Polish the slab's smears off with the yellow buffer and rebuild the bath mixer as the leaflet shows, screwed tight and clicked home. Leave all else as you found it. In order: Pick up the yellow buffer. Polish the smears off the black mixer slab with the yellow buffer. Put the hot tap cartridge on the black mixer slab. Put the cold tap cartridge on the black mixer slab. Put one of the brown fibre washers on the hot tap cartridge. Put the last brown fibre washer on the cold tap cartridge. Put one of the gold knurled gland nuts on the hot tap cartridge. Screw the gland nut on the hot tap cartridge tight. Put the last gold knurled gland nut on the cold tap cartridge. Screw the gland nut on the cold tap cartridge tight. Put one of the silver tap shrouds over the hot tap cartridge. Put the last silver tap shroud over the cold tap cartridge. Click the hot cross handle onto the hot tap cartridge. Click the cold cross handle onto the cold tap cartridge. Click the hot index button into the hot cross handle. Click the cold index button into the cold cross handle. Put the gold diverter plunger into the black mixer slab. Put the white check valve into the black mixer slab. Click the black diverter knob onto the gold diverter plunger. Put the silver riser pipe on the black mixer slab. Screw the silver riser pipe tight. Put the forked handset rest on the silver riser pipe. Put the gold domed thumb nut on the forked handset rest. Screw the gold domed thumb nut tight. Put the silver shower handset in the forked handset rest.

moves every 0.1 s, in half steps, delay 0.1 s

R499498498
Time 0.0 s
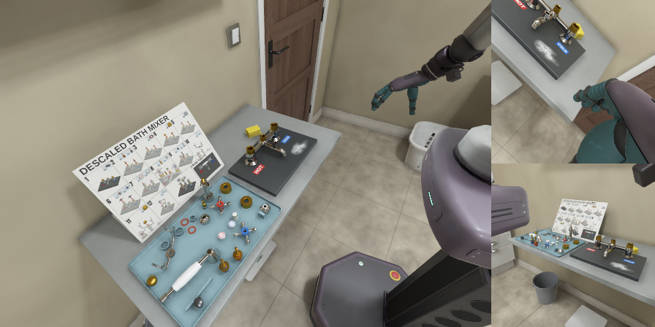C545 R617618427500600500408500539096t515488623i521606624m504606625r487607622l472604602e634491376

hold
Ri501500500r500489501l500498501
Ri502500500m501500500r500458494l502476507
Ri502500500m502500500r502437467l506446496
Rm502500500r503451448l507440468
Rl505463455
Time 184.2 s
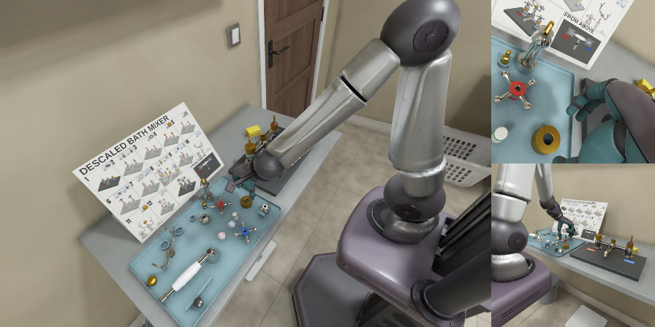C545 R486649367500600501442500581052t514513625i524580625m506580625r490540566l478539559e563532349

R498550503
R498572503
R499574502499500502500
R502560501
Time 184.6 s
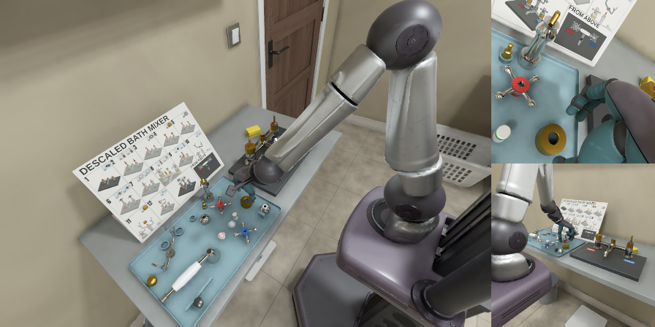C545 R485656368500600501442500581052t514513625i524580625m506580625r490540566l478539559e557534351

R503544500
R503524500
hold
hold
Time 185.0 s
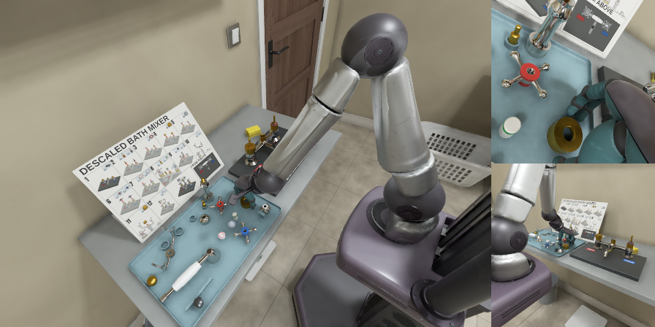C545 R485665368500600500442500581052t514513625i524580625m506580625r490540566l478539559e550538354

hold
R501498498
Rt501505500i500495500m500495500
hold
Rt500505500i500495500m500495500
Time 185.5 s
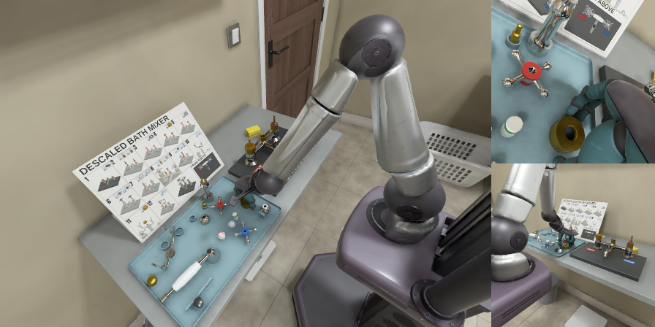C545 R485665367500600500442500582050t515514625i523579625m506579625r490540566l478539559e549538354

Rt500505500i500495500m500495500
Rt500505500i500495500m500495500
Rt500505500i500495500m500495500
Rt500505499i500498499m500498499
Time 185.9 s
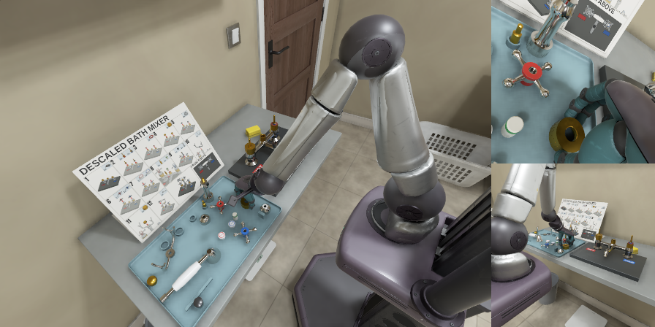C545 R485665367500600500442500582038t515520625i524572626m506572626r490540566l478539559e549538354

Rt501516496i499493498m500493497r500500498l501500498
Rt502527492i499488497m500489496r500500497
Rt503529491i498486497m499487495r500500497l501500497
R503494500i498485496m499486495r500500497
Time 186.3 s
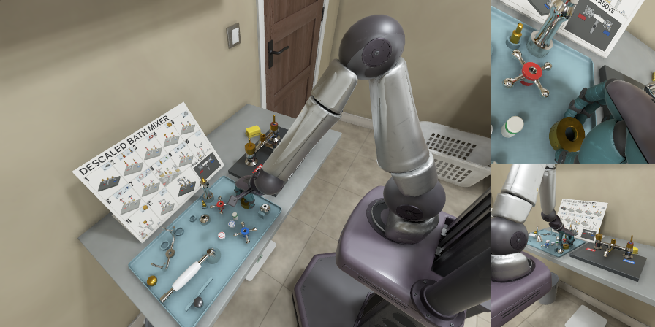C545 R485665367500600500442500582034t515522624i524571625m506571625r490540564l479539558e549538354

R505470504m500485495r500500497l500500498
R507444513500498500500r500500497l500500498
R517426541500482500500r500500497l500500498
R525422565500464500500
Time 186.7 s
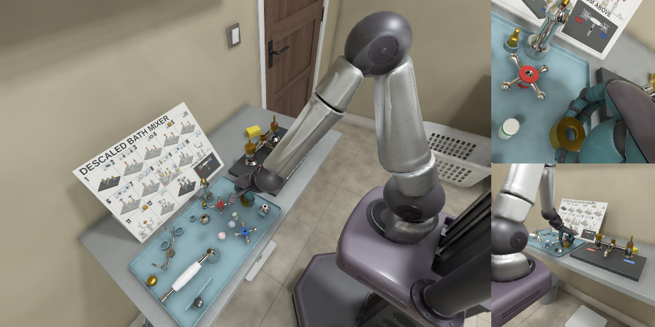C545 R485661368500600500442500581034t515522624i524571625m506571625r490540561l479540555e553536353

R530432576500458500500t502528491r500501497l500501498
R529444570500460500500
R525454562500464500500
R522456560500466500500r500501499l500501499
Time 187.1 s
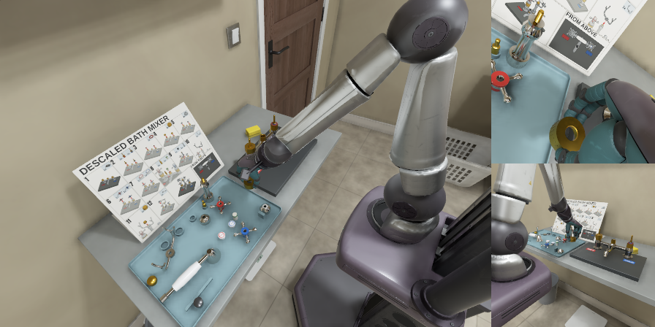C545 R489650379500600500426500568034t515522624i524571625m507571625r490541558l478540553e567531351

R522458560502466501500
R520460559502468501500
R521462557502468501500r499501499l500501499e577516567
R521460557500470500500e580522573
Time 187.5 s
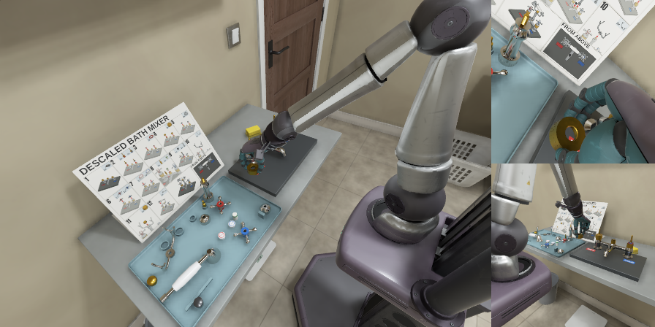C545 R492643389500600500415500552034t515522624i524571625m507571625r490542557l478541552e578531356

R527456566500462500500e597538590
R532450583500452500500e619566620
R539444603500442500500
R545440621500434503500
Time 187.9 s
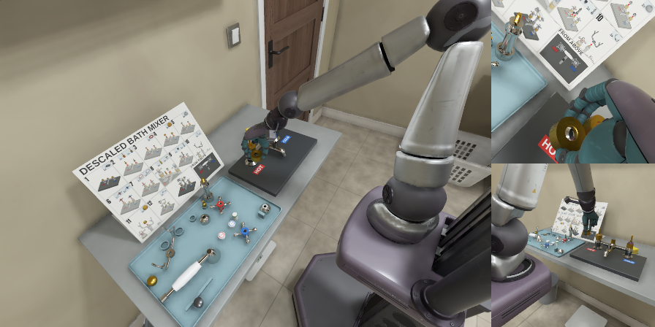C545 R496637399501600500406501533034t515522624i524571625m507571625r490542556l478542551e593536371

R549444632500428503500
R553454637500424503500
R553464637500424500500
R551474636500422500500
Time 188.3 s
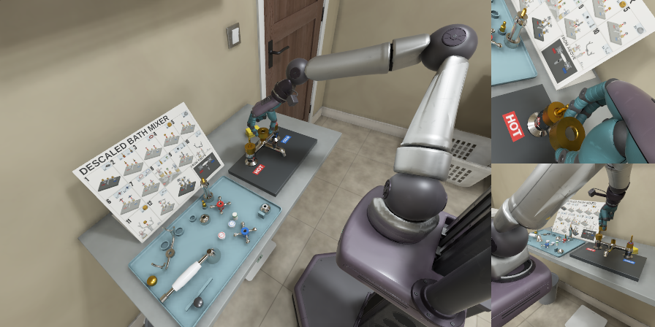C545 R503627421500600500400500494034t515522624i524571625m507571625r490542556l478542551e612559395

R548478634501422498500
R546484627501424498500
R539496603501434498500
R526518568501456498500
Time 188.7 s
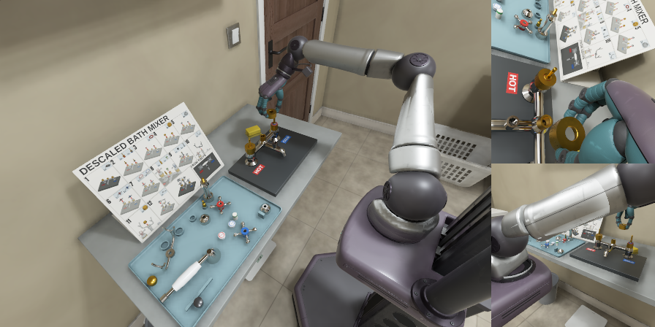C545 R512623445499600500413499451034t515522624i524571625m507571625r490542556l478542551e605578409

R513532535
R506526512
hold
hold
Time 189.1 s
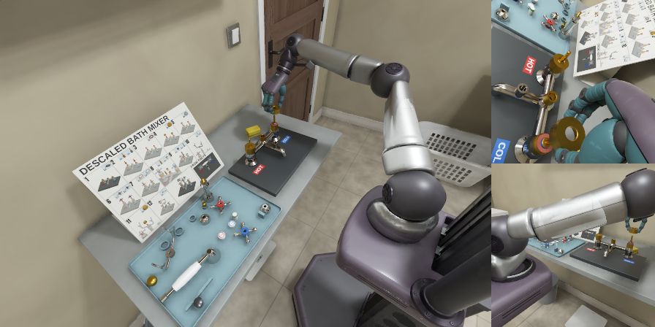C545 R515627454499600500424499436034t515522624i524571625m507571625r490542556l478542551e597584413

hold
hold
hold
hold
R498498496
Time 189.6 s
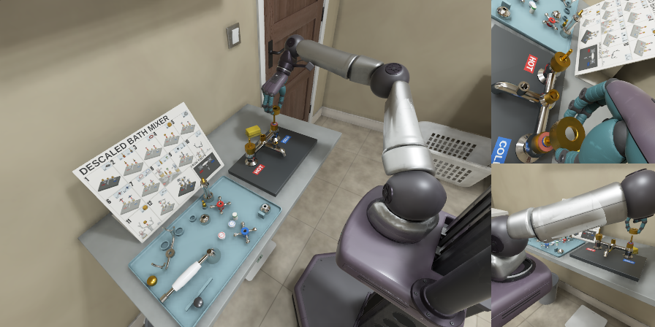C545 R515627454500600500424500436034t515522624i524571625m507571625r490542556l478542551e596584413

hold
hold
hold
R498508496e501516506
R496520495e504518505
